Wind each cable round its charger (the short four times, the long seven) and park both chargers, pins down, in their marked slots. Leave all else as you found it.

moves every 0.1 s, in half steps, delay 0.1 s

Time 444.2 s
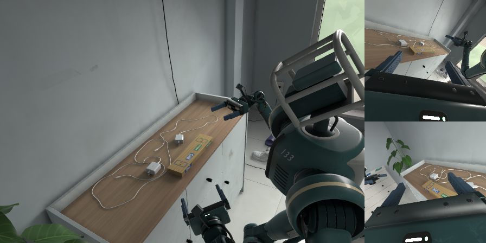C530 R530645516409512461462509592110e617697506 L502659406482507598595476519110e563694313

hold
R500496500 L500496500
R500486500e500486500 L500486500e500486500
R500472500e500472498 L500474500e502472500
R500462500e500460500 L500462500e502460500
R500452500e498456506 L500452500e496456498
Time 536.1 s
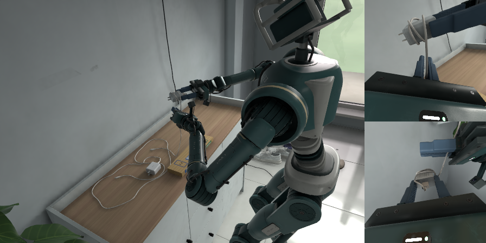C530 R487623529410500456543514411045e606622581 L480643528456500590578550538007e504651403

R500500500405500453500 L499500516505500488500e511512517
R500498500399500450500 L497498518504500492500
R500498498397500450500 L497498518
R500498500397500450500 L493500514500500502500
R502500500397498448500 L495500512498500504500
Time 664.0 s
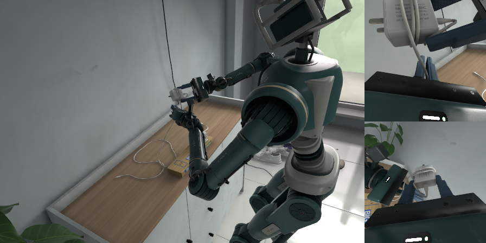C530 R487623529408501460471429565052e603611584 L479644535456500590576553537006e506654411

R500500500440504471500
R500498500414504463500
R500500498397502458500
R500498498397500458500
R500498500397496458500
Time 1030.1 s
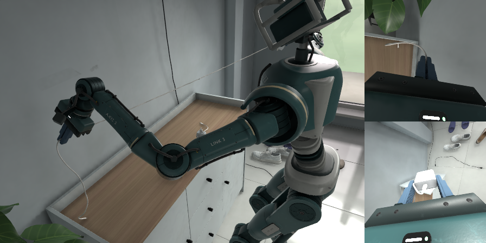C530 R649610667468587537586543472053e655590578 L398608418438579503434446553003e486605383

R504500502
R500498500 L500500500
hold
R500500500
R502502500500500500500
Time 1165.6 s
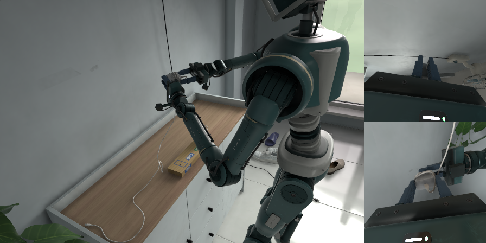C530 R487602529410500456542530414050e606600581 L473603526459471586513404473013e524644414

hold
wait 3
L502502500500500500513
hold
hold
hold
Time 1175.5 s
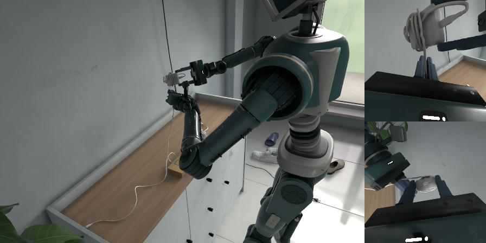C530 R487602529409500458482409537050e603589584 L477623534457501590582542539006e501627409

R500500500407502457500
R500500500416498463500
R500498500439496475500 L500498500500500500524
R500498500463496486500 L500500500
hold
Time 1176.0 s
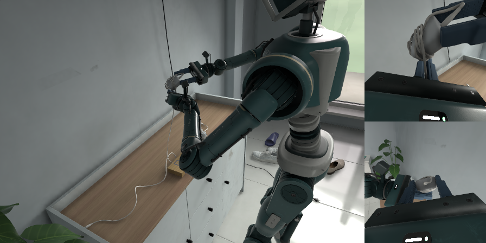C530 R486602529410501457460464584050e605598582 L477623533457501590582542539008e501627408

R502500500498500500500
hold
R500500500
L500500500500500500514
L507498484504500492500
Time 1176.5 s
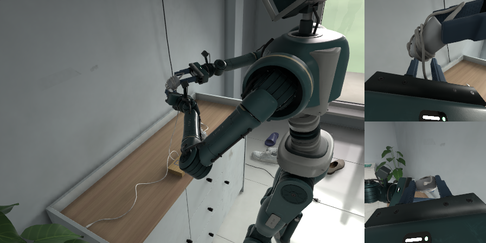C530 R487602529410500457459471586050e606600581 L477623533457501590582542539030e501627408

L520496459509500481500
L532494430516500469500
L541494408522500459500
L537490410529504446500
L528486426540508432500
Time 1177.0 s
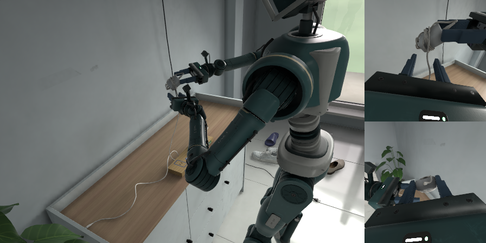C530 R487602529410500457458471586050e606600581 L483622519457501590589518542044e507630395

L511482453550512421500
L495480480553514419500
L486478495555516419500
L484478497557516417500
L484478497557514417500
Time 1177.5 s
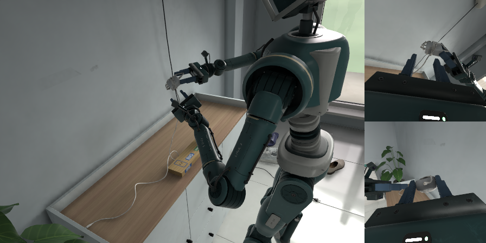C530 R487602529410500457459471586050e606600581 L486617509463488592576439523044e523638386

L482478497555514419500
L478478507548514429500
L475478521539510444500
L476480531524506467500
L480484533509502487500
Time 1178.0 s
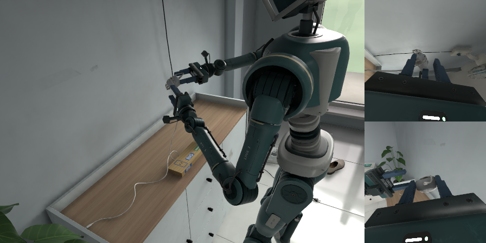C530 R487602529410500457459471586050e606600581 L480611511460472587518404477044e534646397

L489492525
L497498510
hold
hold
L498506502502502494520
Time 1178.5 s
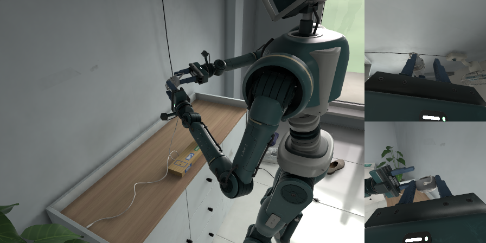C530 R487602529410500457459471586050e606600581 L478609516459471586512404473044e532646403

L498510504505504486500
L498514506511508479500
L496518508513510473500
L495518510514510471500
L495518510514510471500
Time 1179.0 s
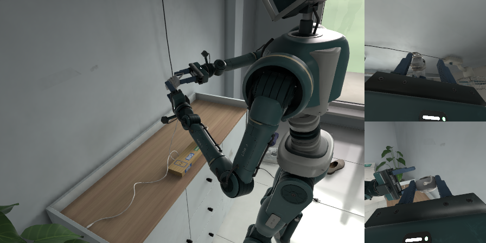C530 R487602529410500457459471586050e606600581 L477612518459471586494406466064e532647405

L497518510514510471500
L497518510514510471500
L497516510513510473500
L496514508511508477500
L498512506507506484500
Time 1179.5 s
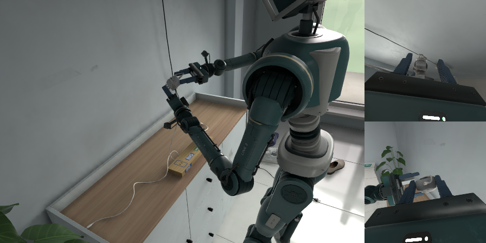C530 R487602529410500457459471586050e606600581 L476617521459471586466417456064e533647407

L498508504505504490500
L498502502504502494500
hold
hold
hold
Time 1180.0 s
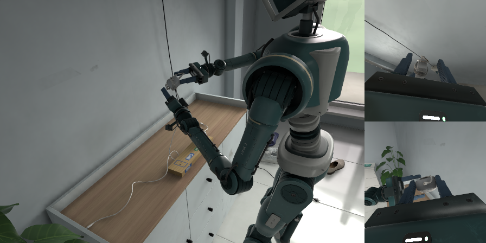C530 R487602529410500457459471586050e606600581 L476618521459471586459421454064e532647408

hold
hold
hold
hold
hold
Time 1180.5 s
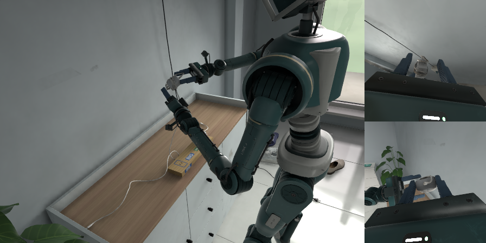C530 R487602529410500457459471586050e606600581 L476618521459471586459421454064e532647408

hold
hold
hold
hold
hold
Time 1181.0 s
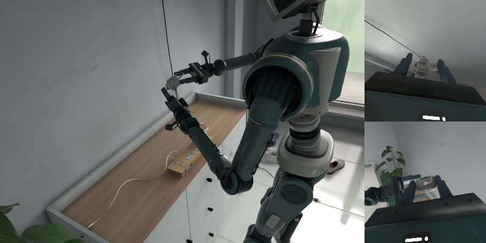C530 R487602529410500457459471586050e606600581 L476618521459471586459421454064e532647408

hold
hold
hold
hold
hold
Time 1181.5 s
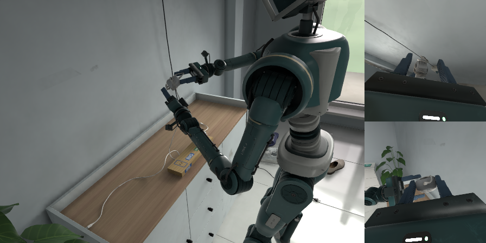C530 R487602529410500457459471586050e606600581 L476618521459471586459421454064e532647408

hold
hold
hold
hold
hold
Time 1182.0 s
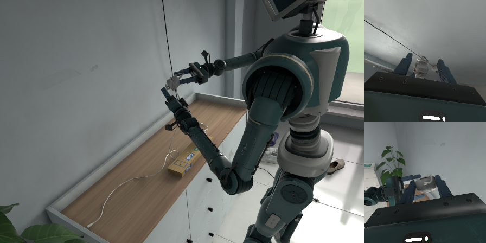C530 R487602529410500457459471586050e606600581 L476618521459471586459421454064e532647408

hold
hold
hold
hold
hold
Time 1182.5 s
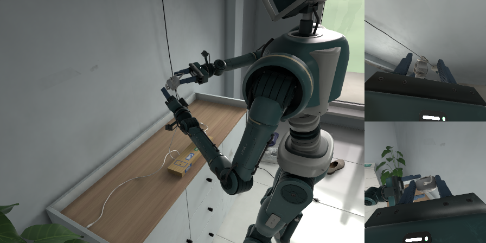C530 R487602529410500457459471586050e606600581 L476618521459471586459421454064e532647408

hold
hold
L498498506500500500496
L497494514
L493492522498500502500
L493490526498500502490
